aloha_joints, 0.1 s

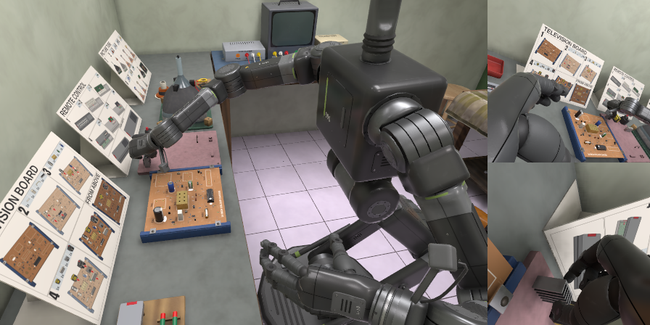R joints 74 30 -89 74 22 -80 43, 631 -288 43, 0 -65 -76, 100 0 0, 14, tips 15 26 124, 15 67 125, 6 44 74, -10 40 66, -21 39 59. L joints -22 37 61 122 122 -78 29, 277 352 281, 9 -96 -27, -99 -8 -7, 96, tips 15 12 123, 21 -106 124, 4 -106 125, -13 -107 122, -28 -104 102. Torso joints 264. Base. Camera 414 658 685, -11 -79 -60, -99 15 -1
[-0.386, 0.642, 1.063, 2.132, 2.122, -1.365, 0.502, 1.00, 0.015, 0.012, 0.123, 0.021, -0.106, 0.124, 0.004, -0.106, 0.125, -0.013, -0.107, 0.122, -0.028, -0.104, 0.102, 1.293, 0.522, -1.548, 1.291, 0.377, -1.388, 0.754, 0.15, 0.015, 0.026, 0.124, 0.015, 0.067, 0.125, 0.006, 0.044, 0.074, -0.010, 0.040, 0.066, -0.021, 0.039, 0.059, 0.264, 0.000, 0.000, 0.000]

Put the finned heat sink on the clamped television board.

[-0.386, 0.642, 1.063, 2.132, 2.122, -1.365, 0.502, 1.00, 0.015, 0.012, 0.123, 0.021, -0.106, 0.124, 0.004, -0.106, 0.125, -0.013, -0.107, 0.122, -0.028, -0.104, 0.102, 1.289, 0.520, -1.549, 1.288, 0.374, -1.383, 0.756, 0.10, 0.015, 0.030, 0.124, 0.015, 0.062, 0.125, 0.006, 0.044, 0.074, -0.010, 0.041, 0.066, -0.021, 0.040, 0.059, 0.264, 0.000, 0.000, 0.000]
